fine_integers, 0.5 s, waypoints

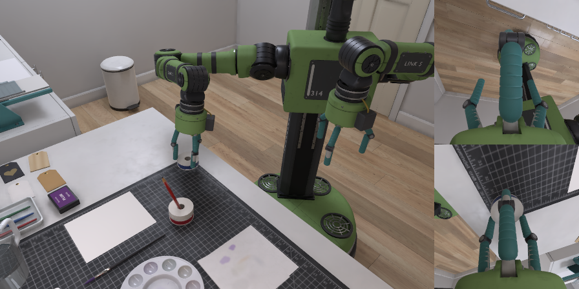R 367 -416 808, 16 -9 -98, 86 -48 19, 58. L 455 -49 925, 0 0 -100, 0 -100 0, 102. Camera 1087 -265 1407, -79 -8 -60, -9 100 -1
36742,-41606,80791,25640,15035,1418,5760,45530,-4940,92491,-31414,-8,2,10200

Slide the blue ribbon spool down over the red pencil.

46251,-42754,92169,25535,14521,1534,4936,45537,-4924,92492,-31418,-8,1,10200
